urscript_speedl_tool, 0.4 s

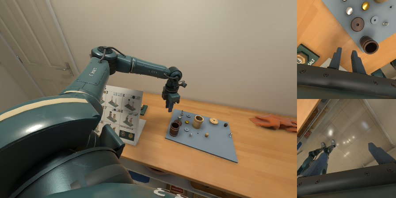R 636 188 -239, 0 100 0, 68 0 -73, 110. L 118 421 471, 0 100 0, 27 0 -96, 26. Base. Head 47 37. Camera 1441, 0 60 80, 100 0 0

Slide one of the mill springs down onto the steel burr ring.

speedl(in_tool([0.000, 0.000, 0.000, 0.00, 0.00, 0.00]), a=5) # right
rq_move(0) # right
speedl(in_tool([0.131, 0.186, 0.065, 0.01, 0.00, -0.29]), a=5) # left
rq_move(194) # left
set_base([0.000, 0.000, 0.000])
set_head([0.00, 0.00])
